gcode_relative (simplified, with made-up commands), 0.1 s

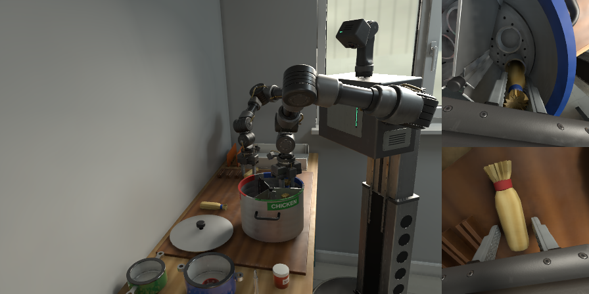R 379 -469 29, 0 0 -100, -66 75 0, 54. L 387 6 144, 0 0 -100, -99 -11 0, 28. Base. Camera 887 1012 709, -23 -92 -31, -96 26 -9

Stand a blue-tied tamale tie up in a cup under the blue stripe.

T2 G91 G1 X-0.4 Y-0.3 Z-4.7 A0.0 B0.0 C0.0 S24.5
